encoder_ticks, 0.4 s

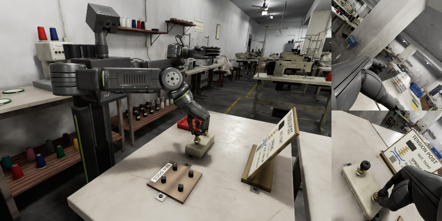R joints 100 34 -99 78 -98 54 -152, 660 -135 78, 0 0 -100, 94 35 0, 7, tips 13 24 104, 14 51 105, 5 37 61, -8 34 54, -18 33 49. L joints 94 58 -72 128 17 -78 164, 572 190 338, 85 -52 0, -52 -85 -2, 81, tips 13 10 103, 18 -89 104, 3 -90 105, -11 -90 102, -24 -88 86. Torso joints 621. Base. Camera 841 -642 348, -49 80 -34, 85 52 0
3182,2438,921,2935,933,2663,321,7,13,24,104,14,51,105,5,37,61,-8,34,54,-18,33,49,3113,2708,1230,3500,2245,1164,3912,81,13,10,103,18,-89,104,3,-90,105,-11,-90,102,-24,-88,86,621,0,0,2048

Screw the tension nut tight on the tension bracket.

3209,2414,883,2968,826,2729,591,0,16,55,90,18,23,89,5,37,57,-8,34,51,-17,33,46,3113,2708,1230,3501,2245,1164,3912,81,13,10,103,18,-89,104,3,-90,105,-11,-90,102,-24,-88,86,621,0,0,2048
